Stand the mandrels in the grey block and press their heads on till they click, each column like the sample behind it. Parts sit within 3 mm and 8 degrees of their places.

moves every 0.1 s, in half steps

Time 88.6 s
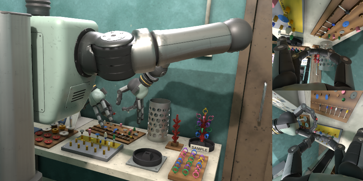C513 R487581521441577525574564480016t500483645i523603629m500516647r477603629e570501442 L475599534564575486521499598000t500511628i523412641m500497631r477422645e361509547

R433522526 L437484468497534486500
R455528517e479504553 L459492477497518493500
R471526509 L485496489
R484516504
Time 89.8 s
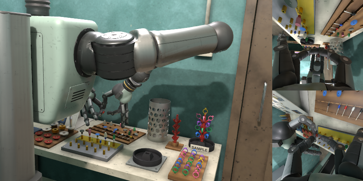C513 R472589527441576525574564479016t500483645i523603629m500516647r477603629e564504458 L466597529566570474537499593000t500511628i523412641m500497631r477422645e351509544

R482514505 L499498498
R490508502
R496504500
hold
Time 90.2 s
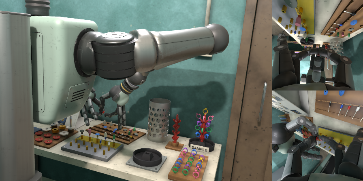C513 R470592528441576525574564479016t500483645i523603629m500516647r477603629e562506461 L466597529566570474537499593000t500511628i523412641m500497631r477422645e351509544

R499498498
Rt500502500m500497500
Rt500505500m500494500
hold
Rt500505500m500494500
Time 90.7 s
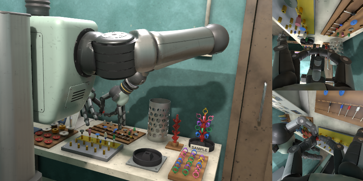C513 R470592528441576525574564479008t500486645i523603629m500512647r477603629e562506461 L466597529566570474537499593000t500511628i523412641m500497631r477422645e351509544

Rt500505500m500494500
Rt500503500m500499500
Rt500503498i500499501m500494497r500499501
Rt500506497i500497503m500489494r500496504
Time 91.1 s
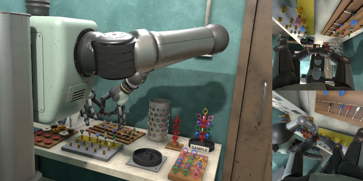C513 R470591528441576525574564479005t500488645i523603629m500510648r477603629e562506461 L466597529566570474537499593000t500511628i523412641m500497631r477422645e351509544

Rt500508496i500493506m500485493r500494505
Ri500492506m500487494r500494505
Rt500508496i500493506m500487494r500494505
Ri500494505r500494505
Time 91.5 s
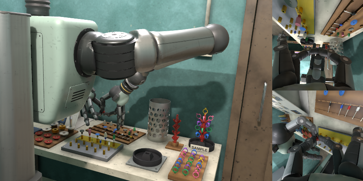C513 R470592528441576525574564479003t500489645i523595636m500509647r477596634e562506461 L466597529566570474537499593000t500511628i523412641m500497631r477422645e351509544

Ri500493504r500493505 Lt500493496m500510494
hold
hold
Rt500508497i500502499r500495503
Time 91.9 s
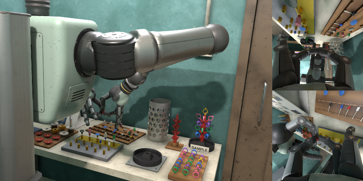C513 R470592528441576525574564479003t500489644i523585643m500509647r477589639e562506461 L466597529566570474537499593000t500511628i523412641m500497631r477422645e351509544

R501498497r500494503
hold
Rr500495502
Rr500495502
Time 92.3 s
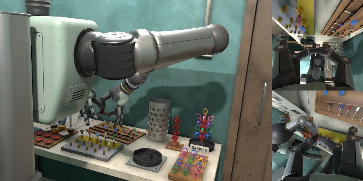C513 R470592528441576525574564479003t500489645i523588640m500509647r477582643e562506461 L466597529566570474537499593000t500511628i523412641m500497631r477422645e351509544

Rr500495503 Lm500510494
Lt500497498m500505497
Lt500501500m500501500
Lm500499500
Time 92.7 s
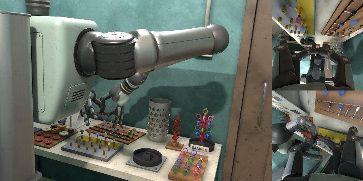C513 R470592528441576525574564479003t500489645i523589640m500509646r477578645e562506461 L466597529566570474537499593000t500512628i523412641m500497631r477422645e351509544

Lt500502500i500496497m500496500r500493496
Rr500501499 Lt500505501i500492495m500491500r500486492
Lt500507500i500492494m500490499r500483490
Lt500505501i500492494r500487491
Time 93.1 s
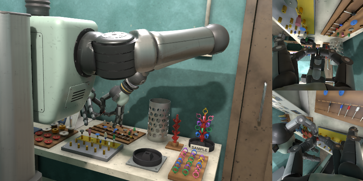C513 R470592528441576525574564479003t500489645i523589640m500509646r477579645e562506461 L466597529566570474537499593010t500516628i523406636m500488631r477408637e351509544

Rr500499500 Lt500502500i500493494r500489492
Lt500499500i500492493r500492493
Li500496497r500494496
R512490493 L490496502501500502500i500496496r500496497
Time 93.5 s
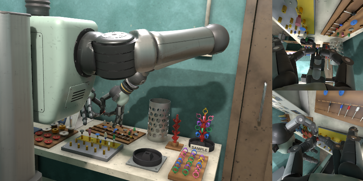C513 R470591528441576525574564479003t500489645i523589640m500509646r477577645e562506461 L466597529566571474537499593013t500516628i523400632m500486630r477398630e351509544

R535480485499500498500 L477492507501496502500
R560478471499504496500 L475492512503486507500
R582486458497508493500 L481498512506474515500
R594494449494514489500e528488421 L493506515505460524500
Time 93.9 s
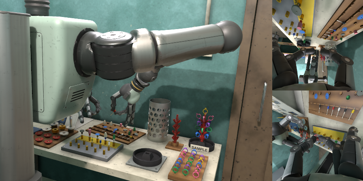C513 R485588522445579527575561474003t500489645i523589640m500509646r477577645e568503449 L461596533563576485523500597013t500516628i523398629m500486630r477399630e347507542

R594498443492520484500e523484421 L501514521503448531500
R571502445488526481500e513484444 L506520528500444534500
R537506452486530480500 L509524529496444534500
R498512462483534477500 L509528531493442533500e608474515
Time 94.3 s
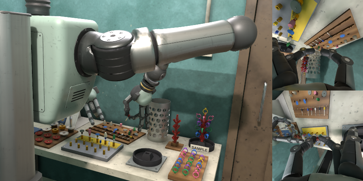C513 R498589510463588529575547454003t500489645i523589640m500509646r477577645e571500436 L462602539543590506481502598013t500516628i523398629m500486630r477399630e363501546

R466518468477538472500 L510530532489440532500e614484508
R440520476475540473500e436462636 L511528530487444528500e603498506
R417522484476540475500e414484661 L512528525486450525500e589506503
R405524491475540479500 L511530524483452523500
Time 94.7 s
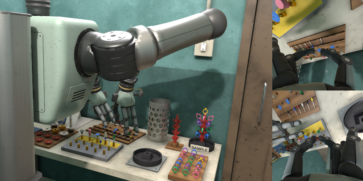C513 R485594506487597519564523426003t500489645i523589640m500509646r477577645e559494462 L465609546520598509443504582013t500516628i523398629m500486630r477399630e385500547

R394526497474538482500 L510532522481452522500
R390528503473538485500 L510532520479452519500
R390530508474536488500 L508528514482458513500
R393530511475532490500 L505526509486468509500
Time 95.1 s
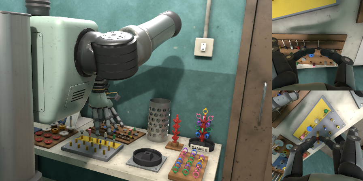C513 R462601507501600500542500409003t500489645i523589640m500509646r477577645e528495491 L467616550506600499418506557013t500516628i523398629m500486630r477399630e397507546

R414526511481524494500 L501526502493484505500
R442522509486518497500 L499526498
R472522506 L501518497
R492524501
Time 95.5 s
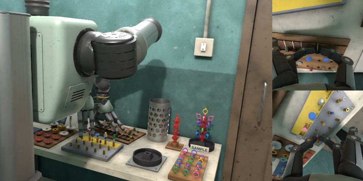C513 R451607509503600491531491406003t500489645i523589640m500509646r477577645e512501499 L467620550504600497416505554013t500516628i523398629m500486630r477399630e400511546

R501516497
hold
R501500497
R499500498500502500500
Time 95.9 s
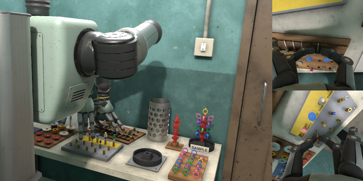C513 R451608509503600491531491405003t500489645i523589640m500509646r477577645e512503499 L467620550505600497416505554013t500516628i523398629m500486630r477399630e400511546

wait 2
L499498498
R501498497
Re497492499 L501498497
hold
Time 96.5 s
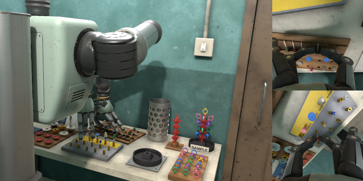C513 R451608509503600491531491405003t500489645i523589640m500509646r477577645e512502499 L467620550505600497416505554013t500516628i523398629m500486630r477399630e399511546

hold
hold
R501498497504500500500
R500498496509500501500
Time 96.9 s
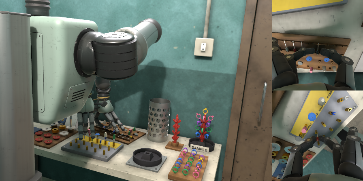C513 R451608509503600492531492405003t500489645i523589640m500509646r477577645e512502499 L467620550505600497416505554013t500516628i523398629m500486630r477399630e400511546

R499498492511500500500
R500498494510500498500
hold
R499498498 L499498498
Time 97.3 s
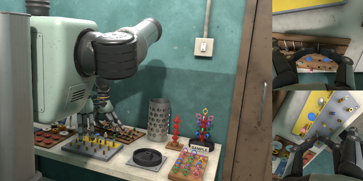C513 R451608508503600499531498405003t500489645i523589640m500509646r477577645e512501499 L467620550505600497416505554013t500516628i523398629m500486630r477399630e400511546

hold
hold
R499500498
R500504500
R499508503
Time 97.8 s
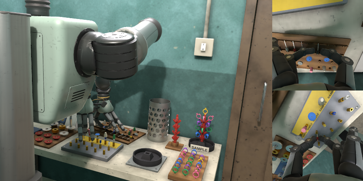C513 R451609508503600499531498405003t500489645i523589640m500509646r477577645e512502499 L467620550505600497416505554013t500516628i523398629m500486630r477399630e400511546

R500508500
R501510497
R500510496
R499510496
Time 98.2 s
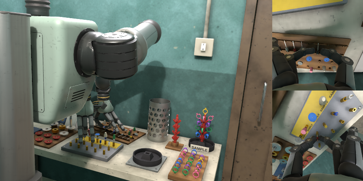C513 R451611509503600499531498405003t500489645i523589640m500509646r477577645e512503500 L467620550505600497416505554013t500516628i523398629m500486630r477399630e400511546

R499510498
R499510498
R501510497
R501510497
